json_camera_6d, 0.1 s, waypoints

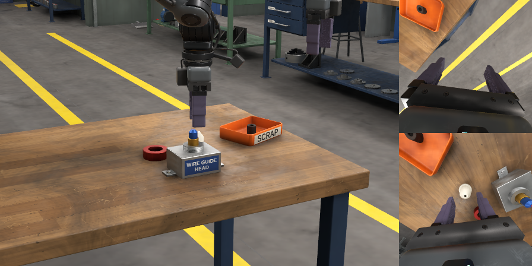R -5 -34 1457, -1 95 31, 11 31 -95, 51. L 298 -216 1609, 0 95 31, 46 -27 84, 94. Base. Camera 491, 0 -95 -31
{"right": {"position": [-0.005, -0.034, 1.457], "rotation": [0.994, -0.027, 0.103, 0.107, 0.307, -0.946], "gripper": 0.051}, "left": {"position": [0.298, -0.216, 1.609], "rotation": [-0.888, -0.143, 0.437, 0.460, -0.273, 0.845], "gripper": 0.094}, "base": [0.000, 0.000, 0.000]}

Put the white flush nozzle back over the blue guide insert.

{"right": {"position": [-0.005, -0.027, 1.459], "rotation": [0.993, -0.030, 0.110, 0.114, 0.305, -0.946], "gripper": 0.051}, "left": {"position": [0.298, -0.216, 1.609], "rotation": [-0.888, -0.143, 0.437, 0.460, -0.272, 0.845], "gripper": 0.094}, "base": [0.000, 0.000, 0.000]}
